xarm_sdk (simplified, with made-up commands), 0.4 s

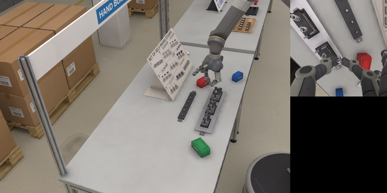R 467 -347 973, 3 -8 -100, 31 -95 9, 9, tips 0 -17 176, 30 109 169, 0 16 178, -30 106 171. Base. Camera 1157 1015 2028, -17 -78 -60, -96 27 -7
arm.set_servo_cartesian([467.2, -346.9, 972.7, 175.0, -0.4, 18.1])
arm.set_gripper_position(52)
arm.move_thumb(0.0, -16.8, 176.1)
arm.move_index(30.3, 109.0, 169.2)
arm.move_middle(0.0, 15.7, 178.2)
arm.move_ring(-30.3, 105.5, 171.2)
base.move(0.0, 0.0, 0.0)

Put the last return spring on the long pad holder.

arm.set_servo_cartesian([424.3, -336.8, 958.8, 175.5, 0.0, 21.2])
arm.set_gripper_position(0)
arm.move_thumb(0.0, -11.5, 174.4)
arm.move_index(30.3, 109.2, 169.1)
arm.move_middle(0.0, 8.0, 175.6)
arm.move_ring(-30.3, 105.2, 171.4)
